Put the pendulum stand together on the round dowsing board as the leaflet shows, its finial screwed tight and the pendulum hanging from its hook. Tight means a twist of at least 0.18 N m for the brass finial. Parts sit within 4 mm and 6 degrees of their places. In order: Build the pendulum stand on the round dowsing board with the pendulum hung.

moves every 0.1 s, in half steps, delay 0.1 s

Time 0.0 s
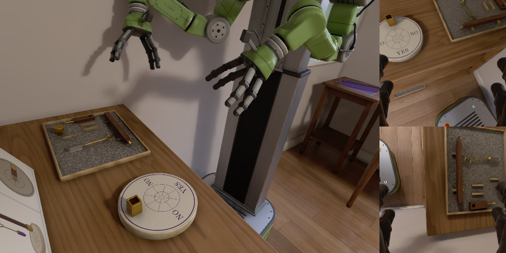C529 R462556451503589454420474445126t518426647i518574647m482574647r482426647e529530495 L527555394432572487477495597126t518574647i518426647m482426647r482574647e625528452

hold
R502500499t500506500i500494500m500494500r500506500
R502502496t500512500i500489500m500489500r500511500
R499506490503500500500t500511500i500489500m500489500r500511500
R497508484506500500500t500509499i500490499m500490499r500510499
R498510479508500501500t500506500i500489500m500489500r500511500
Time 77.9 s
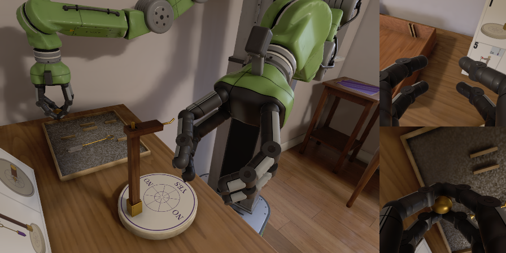C529 R415583406496600502594503534000t519496646i518505646m482504646r482494647e479520453 L508543300451554431418500558036t518526646i518474647m482474647r482526647e581531403

R553438458502474512500
R555436451499470511500
R556436442496468511500
R555436438493466511500
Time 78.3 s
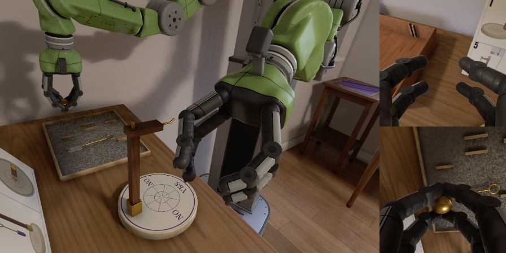C529 R425571396487599501585510552000t519496646i518505646m482504646r482494647e487520451 L508543300451554431418500558036t518526646i518474647m482474647r482526647e581531403

R555436435492466509500
R554440434491466508500
R553442432490466506500
R553442429490466503500
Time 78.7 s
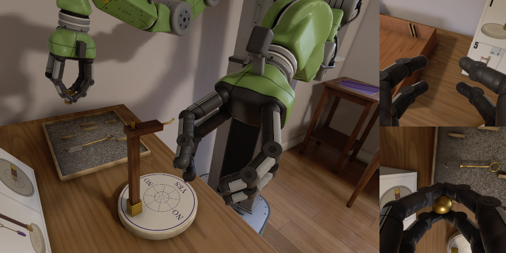C529 R436558382481598491568520571000t519496646i518505646m482504646r482494647e492518447 L508543300451554431418500558036t518526646i518474647m482474647r482526647e581531403

R553444429491466502500
R554446428491466502500
R557450431493466498500e503482461 Le499498498
R558450433495464497500
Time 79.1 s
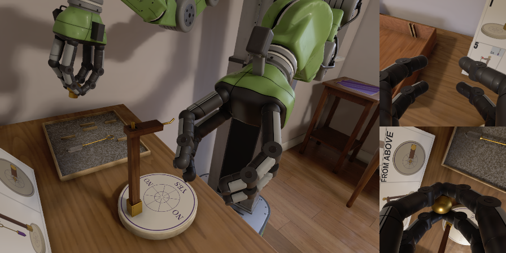C529 R448546366482597481548526584000t519496646i518505646m482504646r482494647e493514440 L508543300451554431418500558036t518526646i518474647m482474647r482526647e581531403

R560454434499464496500
R561460436503466495500
R565464440508464494500
R570470446510464494500
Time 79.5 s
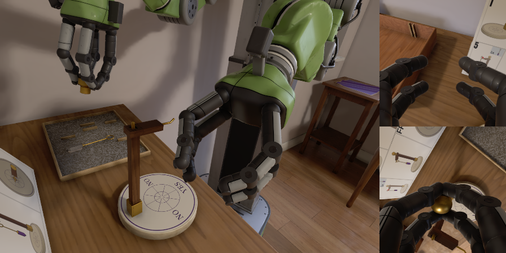C529 R460538351491597478525523594000t519496646i518505646m482504646r482494647e494505429 L508543300451554431418500558036t518526646i518474647m482474647r482526647e581531404

R572480458513466494500
R571492472517468496500
R568504485519470497500
R563510494517474499500
